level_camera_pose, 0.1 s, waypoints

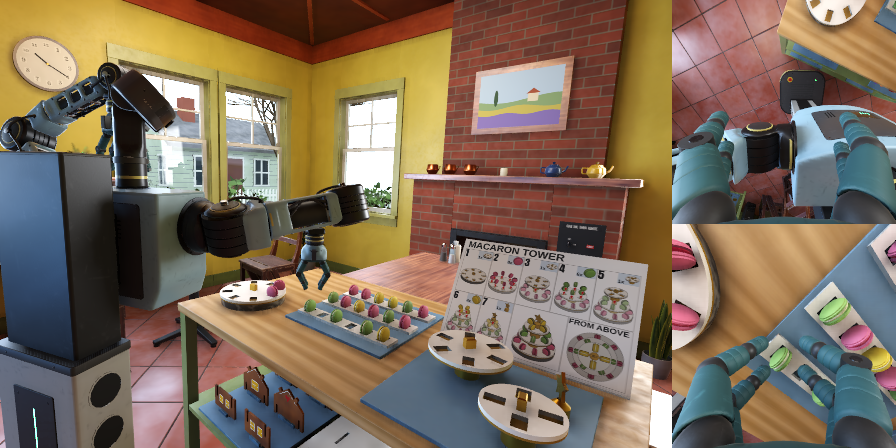R -64 360 1114, -1 100 0, 100 1 5, 31, tips 19 -23 131, 19 24 131, -19 23 131, -19 -23 131. L -566 -2 949, 0 100 0, 94 0 -35, 112, tips 19 66 131, 19 -66 131, -19 -66 131, -19 66 131. Base. Camera 451, 0 14 99, 100 -3 0
R484590528499600500600501505031t500500500i500500500m500500500r500500500 L359500487500600500594500465112t500500500i500500500m500500500r500500500 B500500500

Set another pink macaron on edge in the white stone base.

R494591527500600500594500466031t500499500i500500499m500499500r500501500
